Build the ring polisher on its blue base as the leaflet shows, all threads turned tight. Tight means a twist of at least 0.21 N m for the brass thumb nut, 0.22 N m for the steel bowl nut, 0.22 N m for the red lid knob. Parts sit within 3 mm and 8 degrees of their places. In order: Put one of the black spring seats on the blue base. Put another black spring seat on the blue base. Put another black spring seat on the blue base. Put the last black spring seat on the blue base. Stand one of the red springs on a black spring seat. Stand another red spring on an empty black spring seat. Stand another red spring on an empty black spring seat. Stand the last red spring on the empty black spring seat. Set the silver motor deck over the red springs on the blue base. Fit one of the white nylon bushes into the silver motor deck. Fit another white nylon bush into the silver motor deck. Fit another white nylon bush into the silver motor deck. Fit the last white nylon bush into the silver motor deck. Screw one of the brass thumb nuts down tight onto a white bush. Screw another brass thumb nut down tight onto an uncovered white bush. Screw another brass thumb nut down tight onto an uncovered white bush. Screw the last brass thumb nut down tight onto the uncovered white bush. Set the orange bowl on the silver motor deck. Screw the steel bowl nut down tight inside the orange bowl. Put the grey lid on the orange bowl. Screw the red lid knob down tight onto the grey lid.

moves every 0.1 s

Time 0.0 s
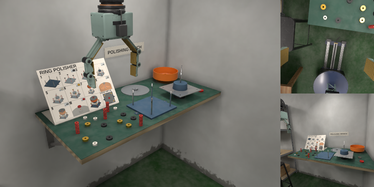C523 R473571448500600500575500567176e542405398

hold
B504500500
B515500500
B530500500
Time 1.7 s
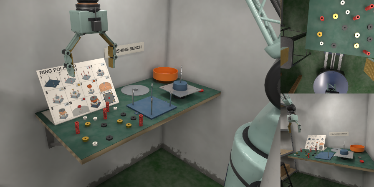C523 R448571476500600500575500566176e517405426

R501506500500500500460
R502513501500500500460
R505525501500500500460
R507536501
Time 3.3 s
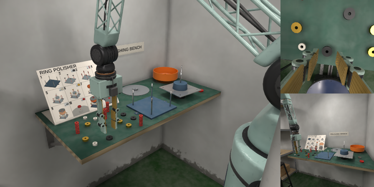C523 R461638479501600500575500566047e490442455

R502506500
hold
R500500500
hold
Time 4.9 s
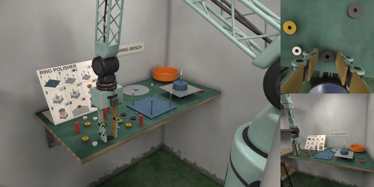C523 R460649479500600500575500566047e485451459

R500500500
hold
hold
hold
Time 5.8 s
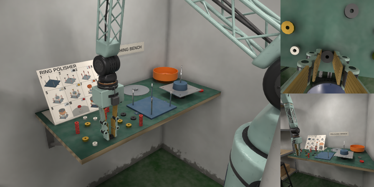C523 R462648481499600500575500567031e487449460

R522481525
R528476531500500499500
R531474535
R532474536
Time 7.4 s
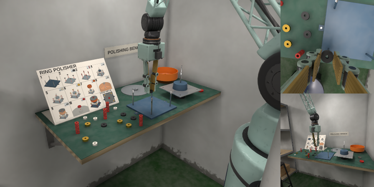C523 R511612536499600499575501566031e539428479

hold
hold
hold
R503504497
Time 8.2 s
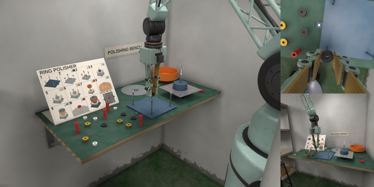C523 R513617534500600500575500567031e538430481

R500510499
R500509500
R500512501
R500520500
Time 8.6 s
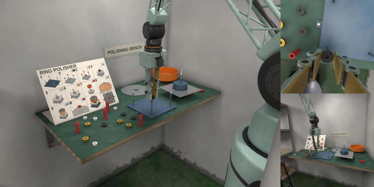C523 R513622534500600500575500567031e537433484

R500528500
R500534500
R500537500
R500535500
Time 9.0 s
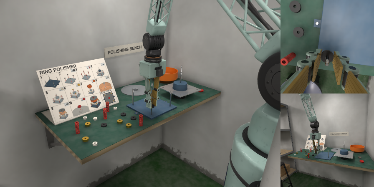C523 R513636534500600500575500567031e534444491

R500529500
R500520500
R500512500
hold
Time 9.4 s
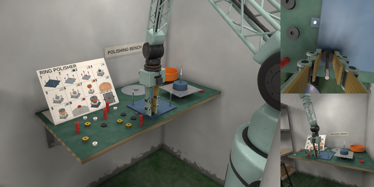C523 R513646534500600500575500567031e531451496

R500501500499500500515
hold
R500500500500500500500
hold
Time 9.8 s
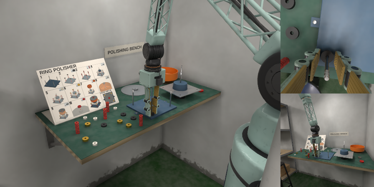C523 R513646534500600500575500567045e531451496

hold
hold
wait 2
R500494500
R500487500
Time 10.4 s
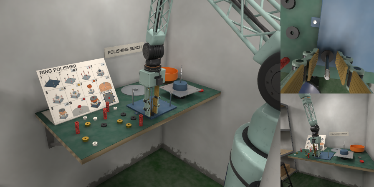C523 R513645534500600500575500567046e531451496

R500475500
R500465500
R500456500
R500453500
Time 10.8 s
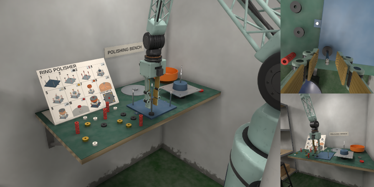C523 R513631534500600501575500567046e535439488

R498458500
R495468498
R483481495499501500500
R471493492
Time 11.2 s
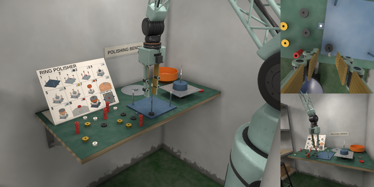C523 R510616533499600501575500566046e537429479

R463511490499502499500
R462525489
R466536490500502500500
R473542492
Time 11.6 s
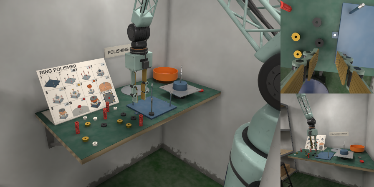C523 R494625529502600500577499564046e523437480

R482543495500501502500
R488538497500501502500
R494526498501501502500
R497517499
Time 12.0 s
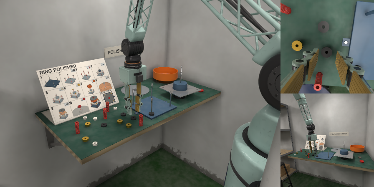C523 R488641527501600499578500563046e515450486

R500507500
R500502500
hold
hold
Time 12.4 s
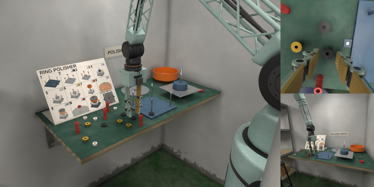C523 R488643527500600500578500563046e515451486

R500503501
R500506500
R500511500
R500513500
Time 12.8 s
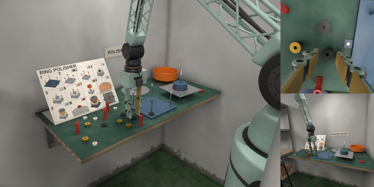C523 R488645527500600500578500563046e514453487

R500512500
R500508500
hold
hold
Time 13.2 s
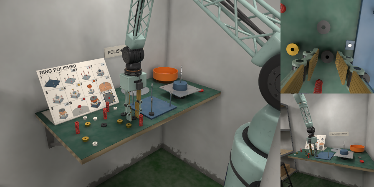C523 R488649527500600500578500563046e513456489

R500500499500501500472
hold
R500500500
hold
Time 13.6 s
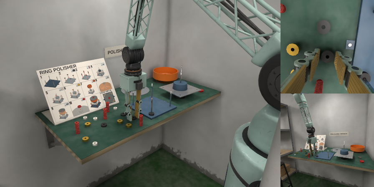C523 R488649527500600500578500562033e513456489

hold
hold
hold
hold
R502495501
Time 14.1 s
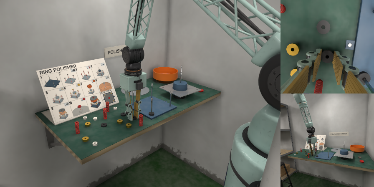C523 R488649527500600500578500562031e513456489

R505488503500499500500
R509476506
R514468508
R520461512
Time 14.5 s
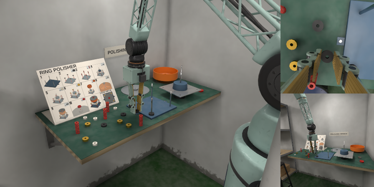C523 R493638530499600501578500563031e519448487

R524459515
R529461518
R533465520
R536471523
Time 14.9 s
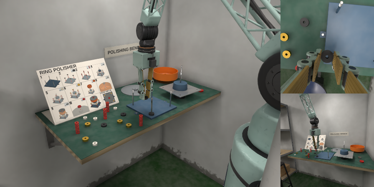C523 R506621538499600500578501563031e532436484

R539476525
R541482527
R543488526
R544495527
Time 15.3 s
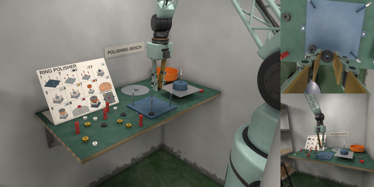C523 R525614549499600499578501563031e547432486

R544501527
R539506525
R533510521
R523509514
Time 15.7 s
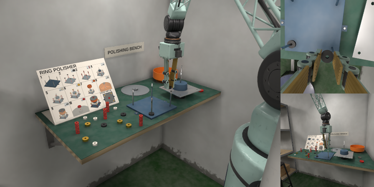C523 R541616559499600499578502563031e558435493

R514507508
R505503503
hold
hold
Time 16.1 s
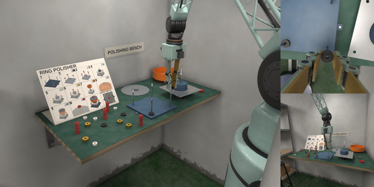C523 R543617561500600500578500563031e560437494

R500500500
hold
R500502500
R500506500
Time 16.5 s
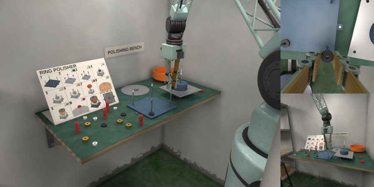C523 R543618561500600500578500563031e560437495

R500509500
R500509500
R500510500
R500514500
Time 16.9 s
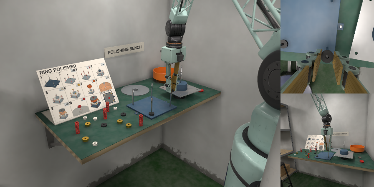C523 R543623561500600500578500563031e559439497

R500521500
R500528500
R500532501
R500533500
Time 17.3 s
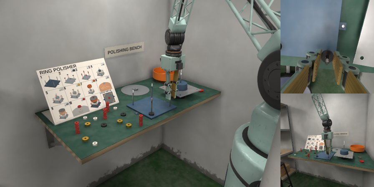C523 R543635561500600499578500563031e558447503

R500530500
R500526500
R500518500
R500512500
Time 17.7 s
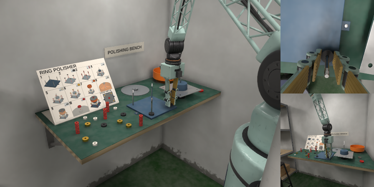C523 R543645561500600500578500563031e556456508

R500505500
R500502500
R500500500500500500515
R500500500
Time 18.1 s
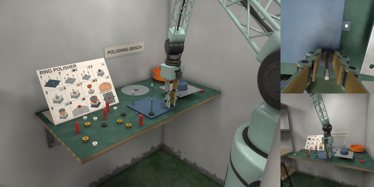C523 R543646561500600500578500563035e556457508

hold
hold
hold
hold
R500494500
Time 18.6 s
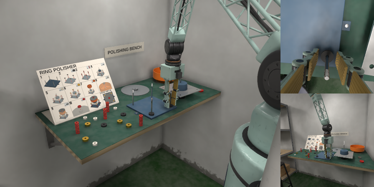C523 R543646561500600500578500563046e556457508

R500487500
R500475500
R500465500
R500456499
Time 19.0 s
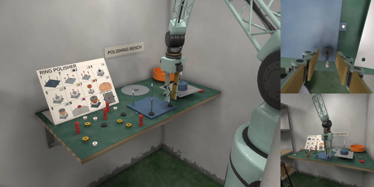C523 R543633561500600501578500563046e557449504

R500453500
R499458499
R496467498
R486480492
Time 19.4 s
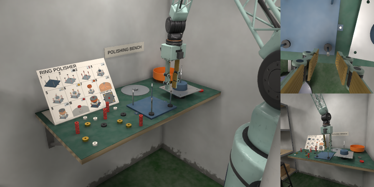C523 R542617560500600501578500563046e559436494

R475492485
R463501480
R458506477
R456509475
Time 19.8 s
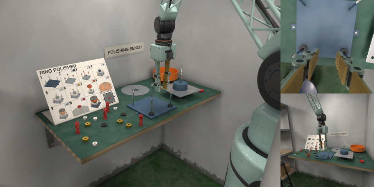C523 R526617551501600500578499563046e549434489

R456511475
R456512475
R455513475
R456513475
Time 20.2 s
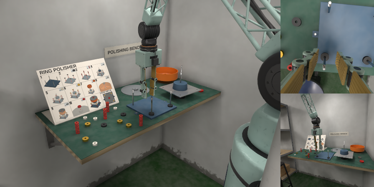C523 R506623540501600500578499563046e535437485

R457514475
R457515475
R457515475
R457515475
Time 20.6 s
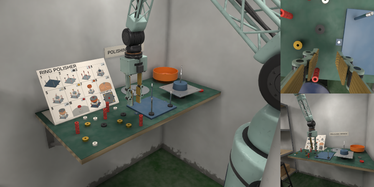C523 R487629529501600500578499563046e520441481

R457515476
R457516476
R456516476
R457516476
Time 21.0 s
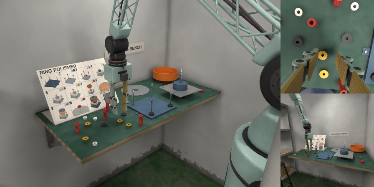C523 R468636519501600500578499563046e505447476

R458516476
R462515478
R468513482
R477508487
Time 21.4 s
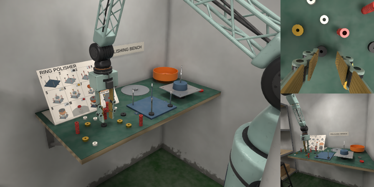C523 R452642510502600500578499563046e492453470

R486505493
R494502497
hold
hold
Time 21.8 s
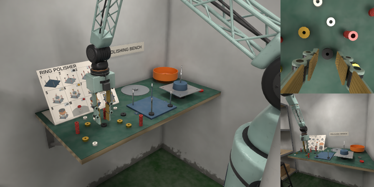C523 R450643508500600500578500563046e490455469

hold
hold
hold
R500503500
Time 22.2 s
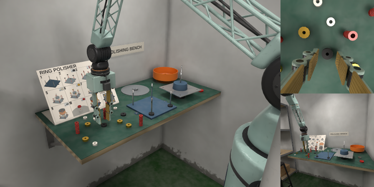C523 R450643509500600500578500563046e490455469

R500507500
R500511500
R500513500
R500511500
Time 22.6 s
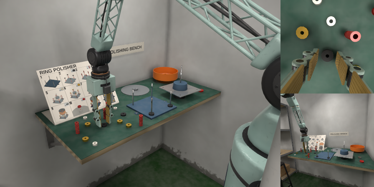C523 R450648508500600500578500563046e489458471

R500507500
R500503500
hold
hold
R501499500500500500472
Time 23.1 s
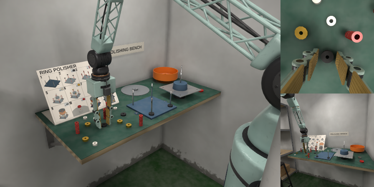C523 R450649508500600500578500563046e488459471

hold
R500500500
hold
hold
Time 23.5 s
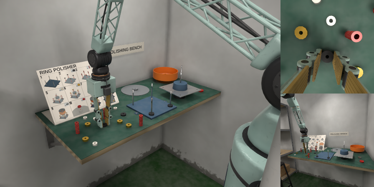C523 R450649509500600500578500563031e488459471

hold
hold
hold
R502497503
R505493508
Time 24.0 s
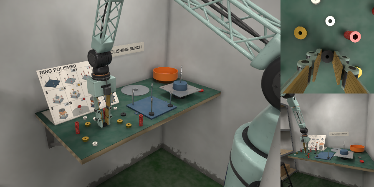C523 R450648509500600500578500563030e489459471

R510487515
R515484522500501500500
R519480529
R522477535
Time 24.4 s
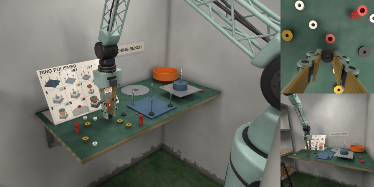C523 R457640520499600500578501562030e496455475

R524475537
R524477536
R524478536
R524477537
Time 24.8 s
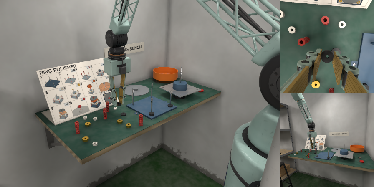C523 R468630536499600499578501562030e508450481

R524478537
R524480537
R525481537
R524481537
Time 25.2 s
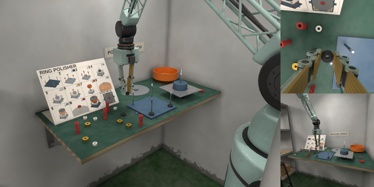C523 R479621553499600499578501562030e519447486

R522484534
R519489529
R513496520
R507501511
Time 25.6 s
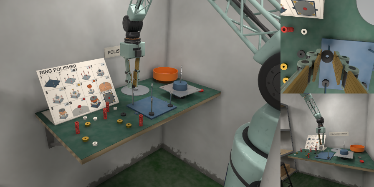C523 R487617564500600499578501562030e526448491

R502503504
hold
R500500500
hold
R500501500
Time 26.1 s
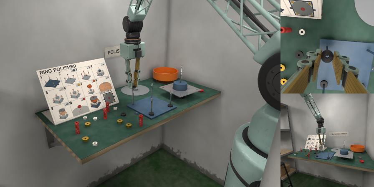C523 R487617564500600500578500562030e526449491

R500504499
R500507499
R500509500
R500509500
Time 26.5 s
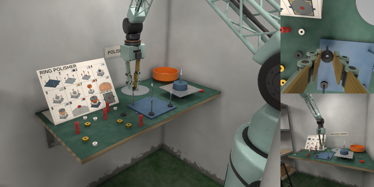C523 R487620564500600500578500562030e525450492

R500512500
R500517500
R500525501
R500531500
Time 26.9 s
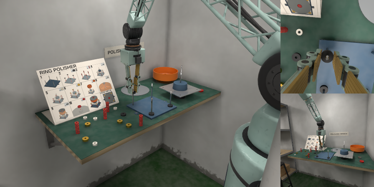C523 R487628564500600499578500562030e524455495

R500533500
R500532500
R500528500
R500522500
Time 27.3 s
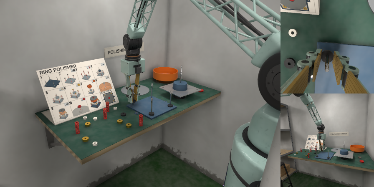C523 R487642564500600499578500562030e521465500

R500514500
R500508500
R500504500
R500501500500500500516
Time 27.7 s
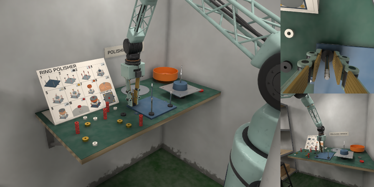C523 R487646564500600500578500562030e521467501

hold
hold
hold
hold
hold
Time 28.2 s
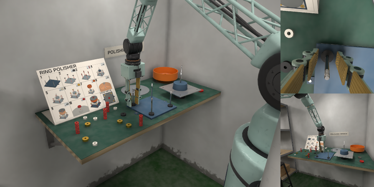C523 R487646564500600500578500562047e521468501

R500494500
R500487500
R500474500
R500464500
